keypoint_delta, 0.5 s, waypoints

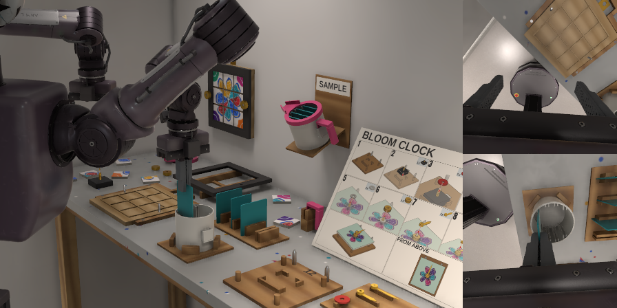R -107 495 1440, 0 100 0, 80 0 60, 1. L -350 419 1683, 0 100 0, 98 0 -22, 110. Base. Camera 652, 0 28 96, 100 0 0

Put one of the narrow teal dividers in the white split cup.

R500542500504500503496500498 L500500500 B500500500
